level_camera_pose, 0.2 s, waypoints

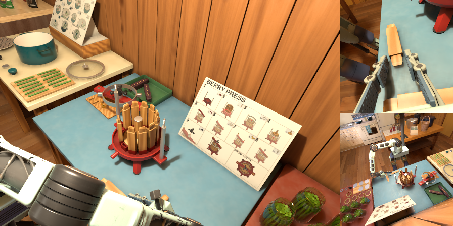R -88 765 382, -66 52 54, 63 0 78, 37. Base. Camera 787, 5 66 75, 100 -7 0
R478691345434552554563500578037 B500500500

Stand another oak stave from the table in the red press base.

R478691346434552554563500577011
